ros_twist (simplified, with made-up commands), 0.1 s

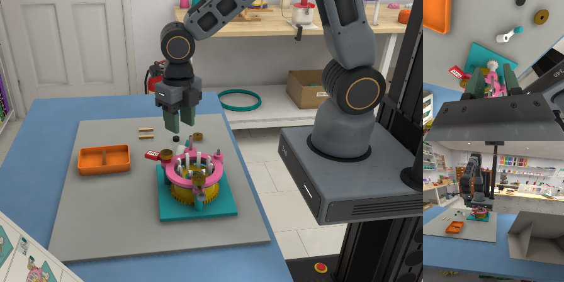R 459 -15 130, -1 0 -100, -78 -62 1, 38. Base. Camera 529 799 573, -15 -84 -52, -99 16 3

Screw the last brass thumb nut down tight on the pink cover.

twist: {linear: {x: -0.070, y: -0.163, z: -0.077}, angular: {x: 0.02, y: -0.02, z: 1.48}}
gripper: {position: 0.038}
cmd_vel: {linear: {x: 0.000, y: 0.000}, angular: {z: 0.00}}
